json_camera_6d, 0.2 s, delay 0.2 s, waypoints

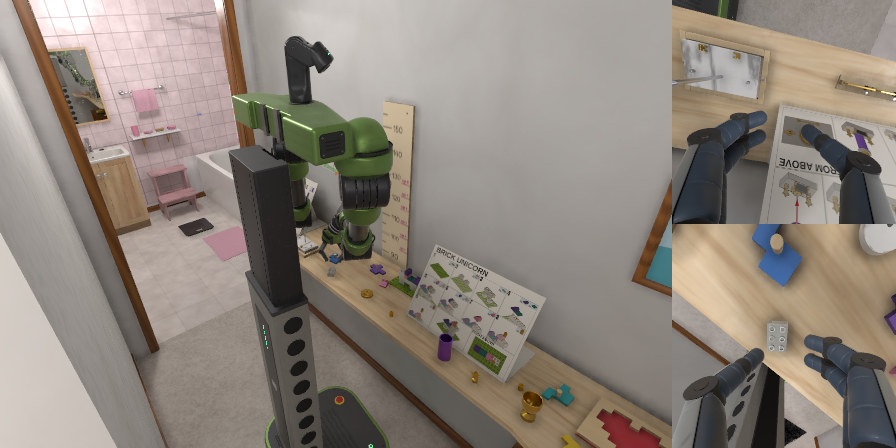R -12 156 1719, 5 88 48, 100 -3 -5, 43, tips 0 -31 146, 12 30 146, -12 29 146. L -229 -74 2001, 5 88 47, -70 -31 65, 37, tips 0 28 146, 12 -27 147, -12 -27 146. Base. Camera 1893, -5 -88 -47
{"right": {"position": [-0.012, 0.156, 1.719], "rotation": [0.025, -0.482, 0.876, 0.998, -0.032, -0.046], "gripper": 0.043, "thumb": [0.000, -0.031, 0.146], "index": [0.012, 0.030, 0.146], "middle": [-0.012, 0.029, 0.146]}, "left": {"position": [-0.229, -0.074, 2.001], "rotation": [-0.714, 0.359, -0.601, -0.698, -0.308, 0.646], "gripper": 0.037, "thumb": [0.000, 0.028, 0.146], "index": [0.012, -0.027, 0.147], "middle": [-0.012, -0.027, 0.146]}, "base": [0.000, 0.000, 0.000]}

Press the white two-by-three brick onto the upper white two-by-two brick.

{"right": {"position": [-0.023, 0.169, 1.730], "rotation": [0.173, -0.464, 0.869, 0.983, 0.033, -0.178], "gripper": 0.043, "thumb": [0.000, -0.031, 0.146], "index": [0.012, 0.029, 0.146], "middle": [-0.012, 0.029, 0.146]}, "left": {"position": [-0.228, -0.074, 2.002], "rotation": [-0.719, 0.360, -0.595, -0.693, -0.310, 0.651], "gripper": 0.036, "thumb": [0.000, 0.028, 0.146], "index": [0.012, -0.027, 0.147], "middle": [-0.012, -0.027, 0.146]}, "base": [0.000, 0.000, 0.000]}
